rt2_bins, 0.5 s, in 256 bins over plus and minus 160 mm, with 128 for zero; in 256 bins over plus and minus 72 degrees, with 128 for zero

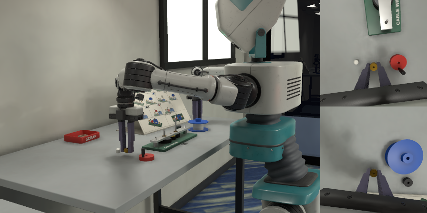R 526 -350 30, 0 0 -100, 12 99 0, 24. L 472 284 27, 0 0 -100, -99 -11 0, 24. Base. Camera -409 1271 394, 58 -80 -15, -81 -59 -2

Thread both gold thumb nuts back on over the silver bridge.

0 108 197 173 128 128 158 255 110 67 173 128 128 115 254 128 128 128
